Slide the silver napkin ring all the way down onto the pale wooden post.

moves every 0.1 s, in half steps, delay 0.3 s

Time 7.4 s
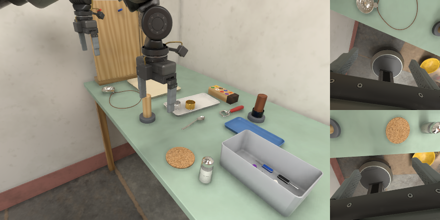C530 R496566370500600500569500428110e486481311 L422551459500600500569500428110e360471448

hold
B503500498
B511500492
B521500484
B531499476
R507506502 B541499468
B549498464
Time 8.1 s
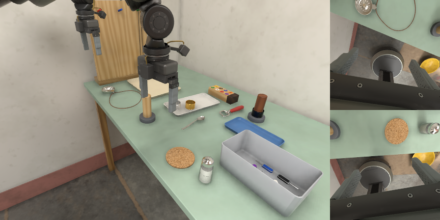C530 R500566369501600500568500426110e489481311 L427551460501600500568500426110e366471451

L504500499 B556498459
R502500499 B560498455
L502500499 B564497452
B566497450
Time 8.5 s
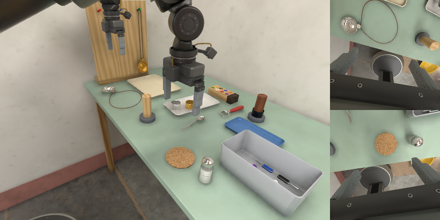C530 R517566366500600500561500420110e498481309 L453551464500600500561500420110e387471459

B566497452
B563497454
B558497456
B552498462
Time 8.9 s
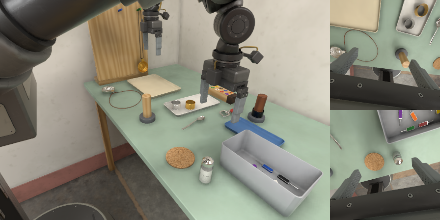C530 R543566359500600500549500413110e515481305 L494552464500600500549500413110e426471468

B545498467
B536499473
B527499481
B516499489
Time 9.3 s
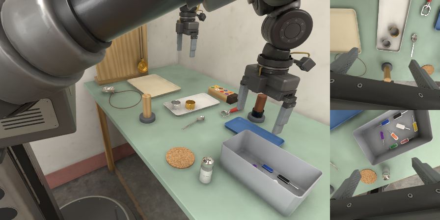C530 R566567348500600500536500407110e533481298 L532552459500600500536500407110e471471473

R494496502 L492496503
hold
R494496502
hold
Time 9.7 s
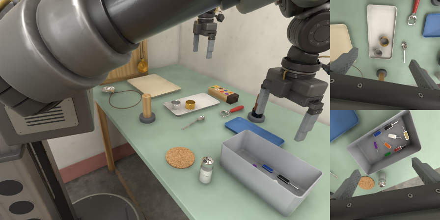C530 R573567345500600500532500405110e538481296 L544552457499600500532500405110e482471473

hold
L504502499
hold
hold
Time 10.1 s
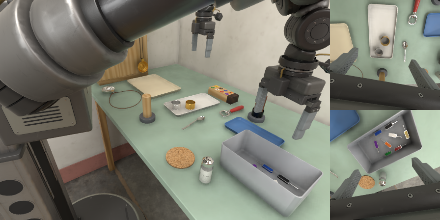C530 R572566345500600500532500405110e538481296 L542551457500600500532500405110e482471474

hold
hold
L491512499498498505490 B500500500
L477524495493496511481
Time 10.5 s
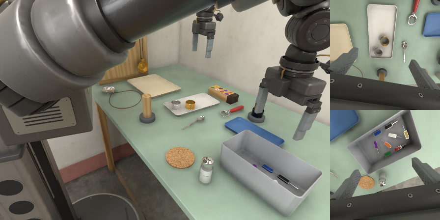C530 R572566345500600500532500405110e538481296 L542551457500600500532500405110e482471473

L464540494489492517500
L452552492485490522490
L445568490481488530500
L441578489481486535490
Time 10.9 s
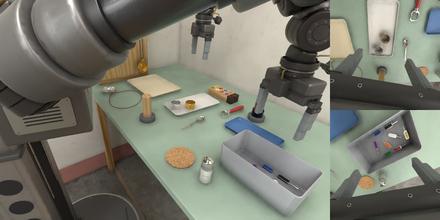C530 R572566345500600500532500405110e538481296 L538556456494600496535498406091e483474476

L443586489479486537500
L447588487480486539491e528574507
L452588490482486538500e533574492
L458586490484488538500
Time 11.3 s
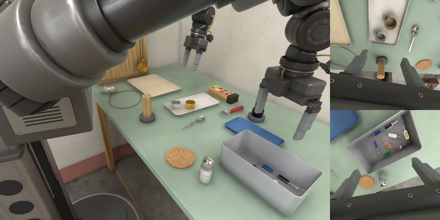C530 R572566345500600500532500405110e538481296 L528569454475595484543496410071e485483480

L467576491486490533500
L476564494489492527500
L486544497492494520500
L490530497496496512500
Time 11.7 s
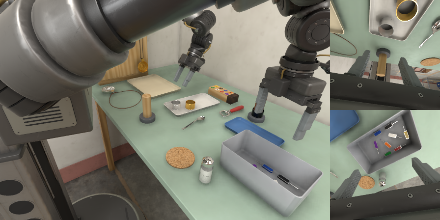C530 R572566345500600500532500405110e538481296 L519587452453583469552497415062e492498479

L496514499498498505500
hold
hold
hold
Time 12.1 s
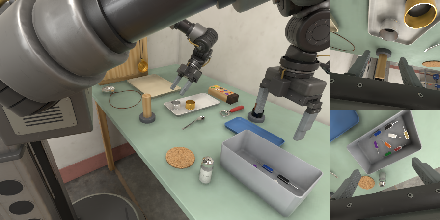C530 R572566345500600500532500405110e538481296 L516595452445574463556500417062e497510473

L499510498
L499522496
L498538494
L498548494
L499550496
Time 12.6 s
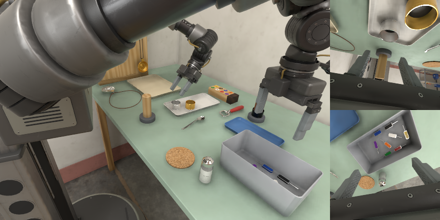C530 R572566345500600500532500405110e538481296 L516596452445574463556500417062e497511473

L499546498
L499536498
L499524498
L500512500
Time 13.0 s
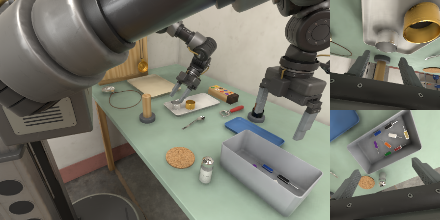C530 R572566345500600500532500405110e538481296 L516605451444574462556500417062e498518472

hold
hold
L500500500500500500476
hold
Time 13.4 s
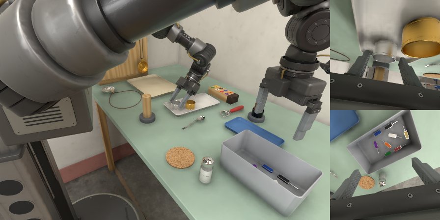C530 R572566345500600500532500405110e538481296 L516610450444574463556500417062e499522471

hold
hold
hold
hold
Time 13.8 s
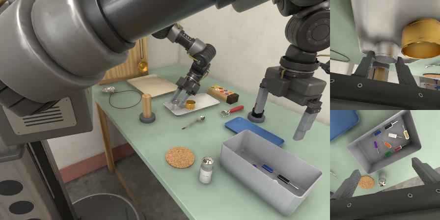C530 R572566345500600500532500405110e538481296 L516610450444574463556500417048e499522471

L498484501
L498464501
L498440501500502500500
L496422499500506500500
L490404495500516500500e496416489
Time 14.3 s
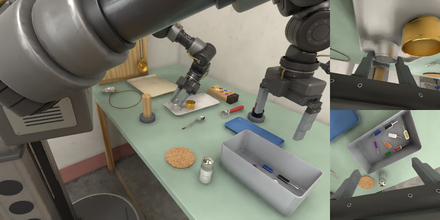C530 R572566345500600500532500405110e538481296 L516609450445574463556500417047e499522471

L481398490501524502500e493394475
L467402478501528502500
L452412466501528502500
L434438453500528500500
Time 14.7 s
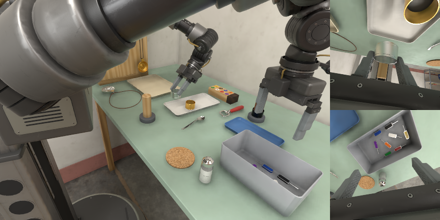C530 R572566345500600500532500405110e538481296 L514589450441575468547500412047e497503471

L422464443500528500500e478464523
L416486439499528503500e486486520
L418498436499528503500e495500510
L426504442498524501500e501508504
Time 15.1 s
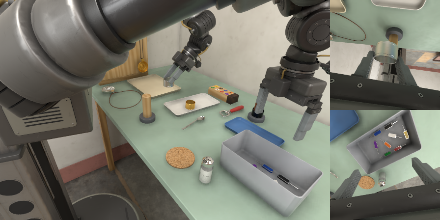C530 R572566345500600500532500405110e538481296 L504577442437575480531501405047e494492471

L438504452498520501500
L456504465498514501500
L470504477500510500500
L485502488
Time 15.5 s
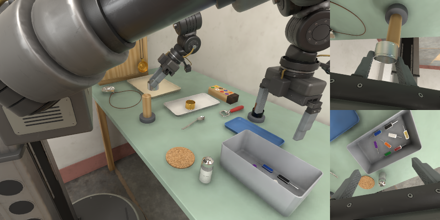C530 R572566345500600500532500405110e538481296 L488576430434574492513501401047e492490473

hold
hold
hold
L500510500498500501500
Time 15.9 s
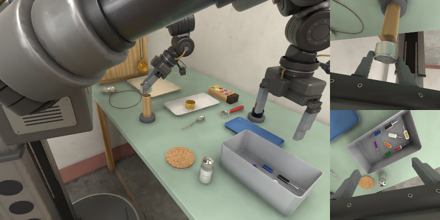C530 R572566345500600500532500405110e538481296 L482577426433574496507501400047e493491473

L500520500
L500528500
L500530500
L500534500
L500538500
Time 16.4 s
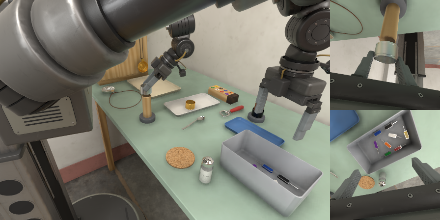C530 R572566345500600500532500405110e538481296 L482579426433574495507500400047e493493473

L500548500
L500558500
L498568501
L500568500e513544493
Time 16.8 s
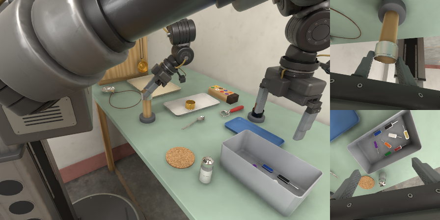C530 R572566345500600500532500405110e538481296 L483585426433574495507500400047e495498472

L500562500e510540488
L499552498499500498500
L499538498
L500524500
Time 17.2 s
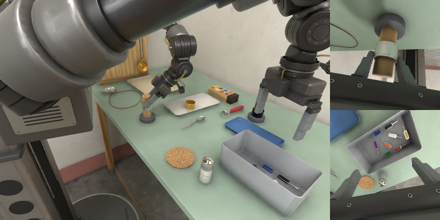C530 R572566345500600500532500405110e538481296 L482599426433574495507500400047e498508471

hold
L498506501
hold
hold
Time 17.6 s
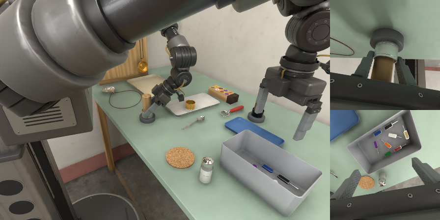C530 R572566345500600500532500405110e538481296 L482606426433574495507500400047e499514469

L498506501500500500521
hold
hold
hold
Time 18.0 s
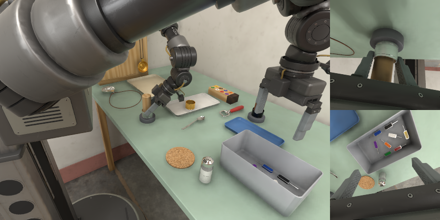C530 R572566345500600500532500405110e538481296 L482606426433574495507500400047e499514469

L500500500
hold
L506492500
L515482501
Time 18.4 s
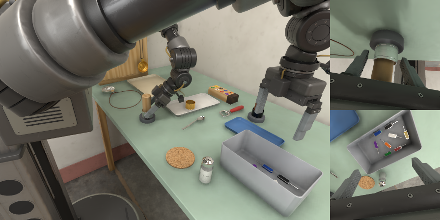C530 R572566345500600500532500405110e538481296 L482607426433574495507500400068e499515469

L531466504
L546450503
L559436504
L565426504
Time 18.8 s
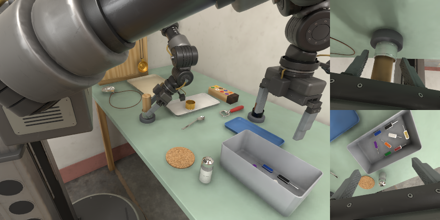C530 R572566345500600500532500405110e538481296 L484605426433574495507500400068e499513469

L566426506e503436448
L559434504e503442442
L546448503
L532464501500500500500
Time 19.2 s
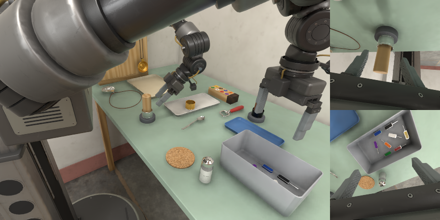C530 R572566345500600500532500405110e538481296 L498590428433574495507499400068e500500460

L518480502
hold
hold
hold
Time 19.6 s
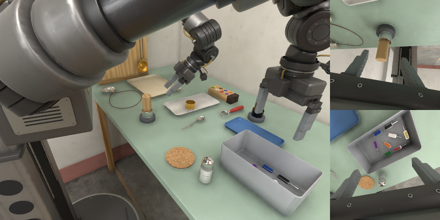C530 R572566345500600500532500405110e538481296 L506582428433574495507499400068e500493452

hold
hold
hold
hold
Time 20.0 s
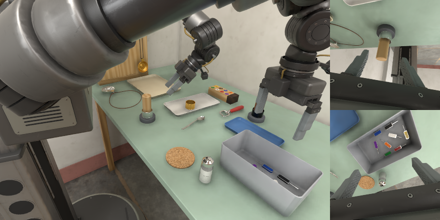C530 R572566345500600500532500405110e538481296 L506581428433574495507499400068e500493451

hold
hold
hold
hold
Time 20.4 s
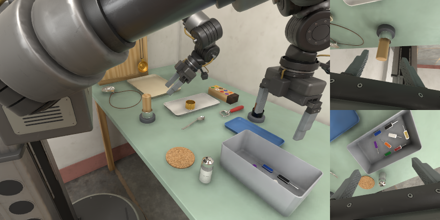C530 R572566345500600500532500405110e538481296 L506581428433574495507499400068e500493451

done
